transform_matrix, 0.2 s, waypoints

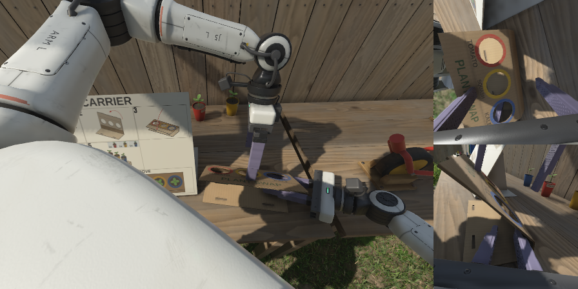R 426 57 838, -17 93 -34, 98 18 0, 35. L 408 130 936, -20 -11 -97, 86 46 -23, 128. Base. Head 36 49. Camera 131 45 1303, 53 39 -75, 59 -81 0
right matrix: -0.060 0.984 -0.168 0.426 0.330 0.179 0.927 0.057 0.942 0.001 -0.335 0.838; gripper: 0.035
left matrix: -0.472 0.859 -0.201 0.408 0.882 0.458 -0.112 0.130 -0.004 -0.230 -0.973 0.936; gripper: 0.128
base: 0.000 0.000 0.000
head: 0.630 0.853

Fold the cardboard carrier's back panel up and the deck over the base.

right matrix: -0.057 0.987 -0.151 0.428 0.376 0.161 0.912 0.054 0.925 -0.005 -0.381 0.818; gripper: 0.036
left matrix: -0.471 0.856 -0.214 0.403 0.882 0.456 -0.116 0.129 -0.002 -0.243 -0.970 0.928
head: 0.616 0.849
